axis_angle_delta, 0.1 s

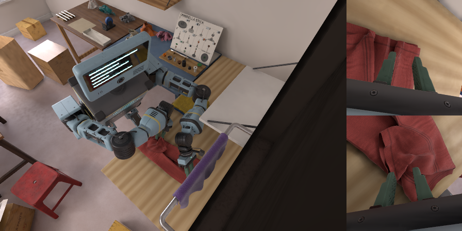R 346 69 845, 6 -37 -93, -29 -90 34, 30. L 627 47 825, 53 -28 -80, 17 -89 42, 30. Base. Camera 849 -224 1854, -45 37 -81, 67 74 -4

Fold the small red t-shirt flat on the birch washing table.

right position: 0.1 0.0 0.6; rotation: 0.83 0.04 -0.55 1.8; gripper: 3.5
left position: -0.1 0.3 0.6; rotation: -0.46 0.62 0.64 2.3; gripper: 3.5
base: 0.0 0.0 0.0
